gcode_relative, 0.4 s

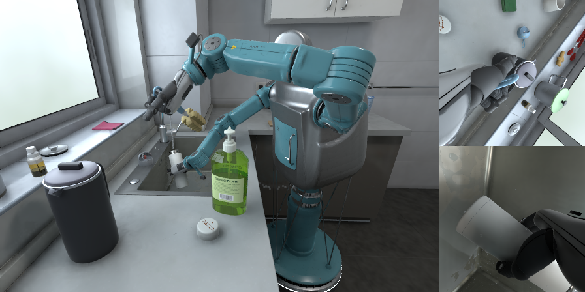R 615 -225 118, -6 -83 -55, 99 1 -13, 40, tips 15 21 123, 21 76 125, 5 75 124. L 705 272 597, 98 -19 0, -7 -32 95, 0, tips 65 -96 79, 23 -44 60, 5 -43 55. Base. Camera 624 828 695, -19 -90 -39, -98 22 -1

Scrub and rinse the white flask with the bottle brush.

T1 G91 G1 X-10.4 Y50.1 Z9.9 A7.3 B3.8 C0.5 S25.2
